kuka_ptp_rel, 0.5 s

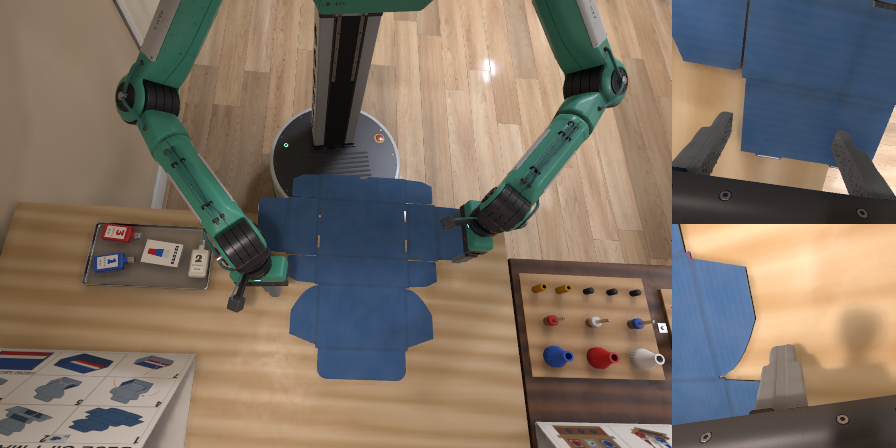R joints 36 38 -42 87 52 -74 41, 660 -269 902, 27 20 -94, -15 -96 -25, 0. L joints 49 36 -66 92 61 -84 -50, 586 177 896, 0 -10 -99, -99 16 -2, 88. Torso joints 781. Base. Camera 821 -217 1791, -32 11 -94, 13 99 7

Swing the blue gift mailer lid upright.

R: PTP_REL {A1 6.15, A2 -8.06, A3 6.39, A4 -23.68, A5 14.65, A6 7.54, A7 -19.31}
L: PTP_REL {A1 -3.17, A2 2.03, A3 -0.49, A4 2.66, A5 -0.87, A6 1.82, A7 0.80}
L: GRIP(110.0)
